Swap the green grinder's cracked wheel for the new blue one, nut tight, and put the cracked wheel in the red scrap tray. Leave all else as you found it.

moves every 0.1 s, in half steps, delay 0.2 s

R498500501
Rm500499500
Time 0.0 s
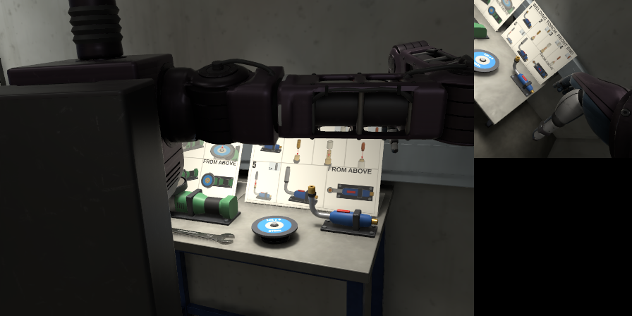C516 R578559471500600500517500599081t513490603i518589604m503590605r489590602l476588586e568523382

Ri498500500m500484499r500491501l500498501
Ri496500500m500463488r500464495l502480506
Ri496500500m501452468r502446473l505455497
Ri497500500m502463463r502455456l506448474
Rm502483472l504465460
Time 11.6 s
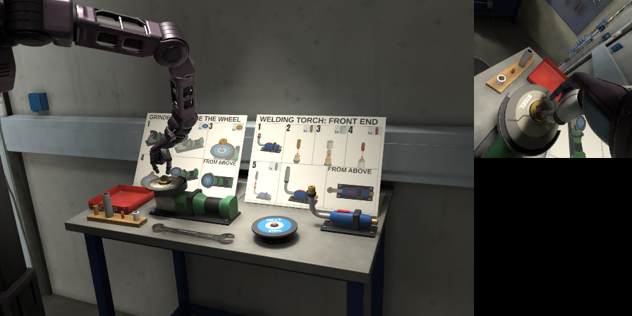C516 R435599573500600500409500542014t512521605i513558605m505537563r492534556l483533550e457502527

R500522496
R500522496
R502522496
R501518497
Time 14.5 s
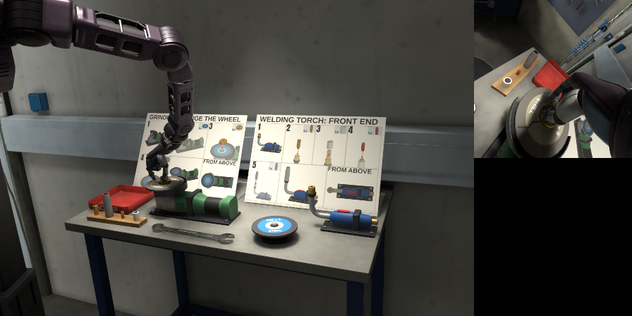C516 R433603571500600500409500542015t515520605i513558605m505537563r492534556l483533550e457505527

R511498456t497503500
R479498433t499501500
R457498456
R457498495t501500500i501494499
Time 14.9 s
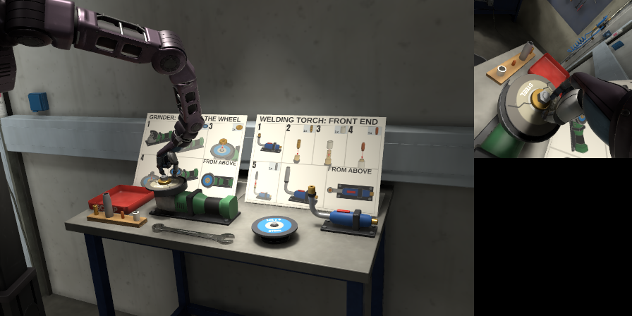C516 R439603574500600500409500542015t512521605i512559606m505537563r492534556l483533550e456506527

R484498543
R518500564i500499500
R537498543i500501500
R538498505t492505499
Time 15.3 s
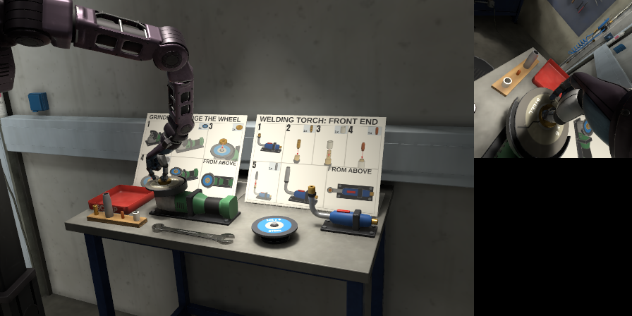C516 R433603571500600500409500542014t515520605i513557605m505537563r492534556l483533550e457505526

R512500458
R477498435t499501500e527478463
R457496456e516482484
R459498494i501494500e498494508
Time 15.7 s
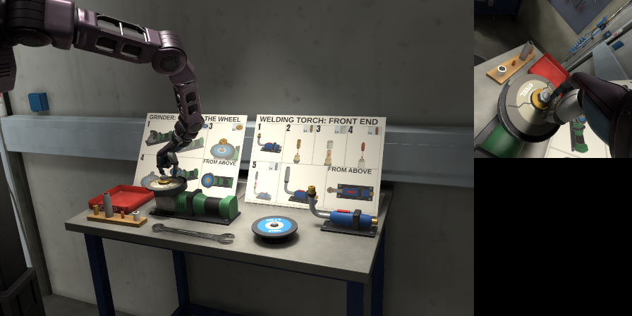C516 R439603574500600500409500542015t512521605i512559605m505537563r492534556l483533550e456506526

R485498542i500498500
R518498564
R537500543
R536498506t493505499
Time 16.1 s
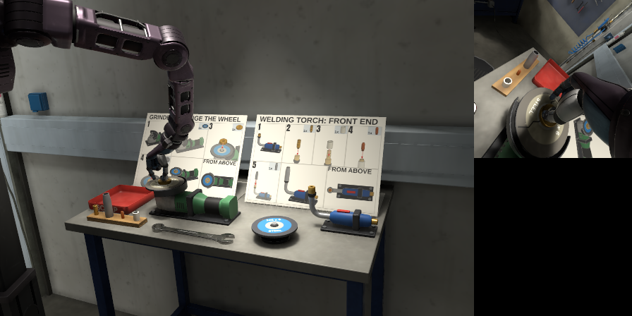C516 R433602571500600500409500542015t514520605i513558606m505537563r492534556l483533550e457505527

R510500459t498502499
R479498433
R457496456
R459498494t501500500i501494499
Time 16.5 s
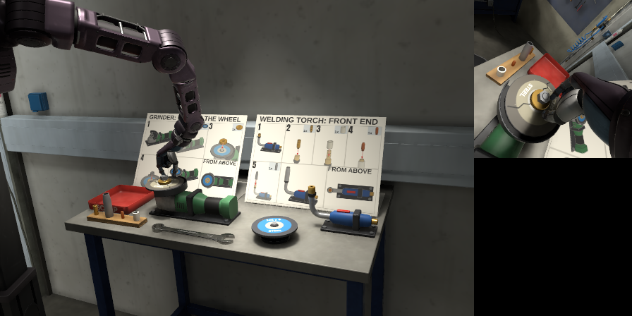C516 R439603574500600500409500542014t512521605i512559606m505537563r492534556l483533550e456506527

R484498543i500498500
R518500564
R537498543
R538498505t492505499
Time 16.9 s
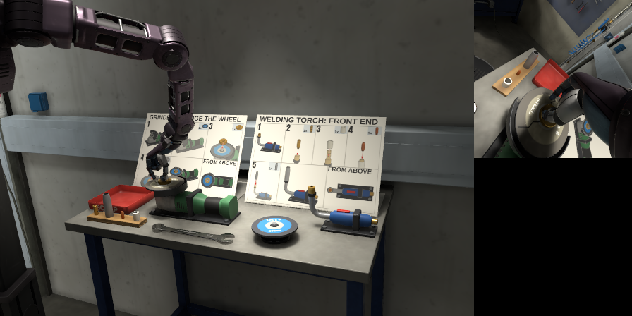C516 R433602571500600500409500542014t514520605i513558605m505537563r492534556l483533550e457505527

R512500458
R478498436t499501500
R457496456
R459498494
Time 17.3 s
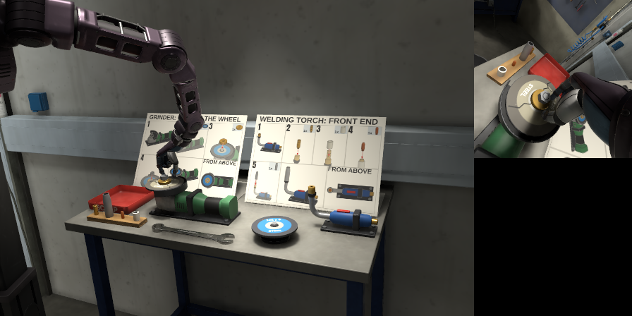C516 R439602574500600500409500542015t512521604i512559606m505537563r492534556l483533550e457506527

R485498542
R518500564
R537498543
R535498504
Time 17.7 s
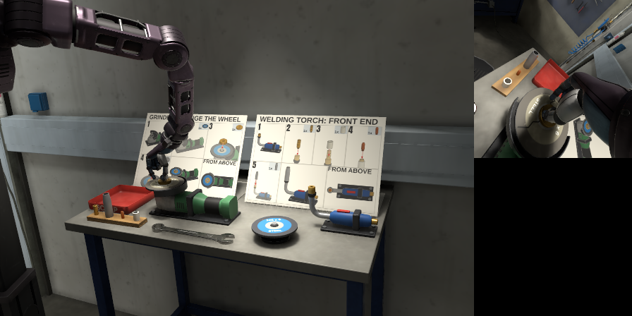C516 R433602571500600500409500542014t514520605i512558606m505537563r492534556l483533550e457505527

R512500458
R479498433
R457496456
R457496495
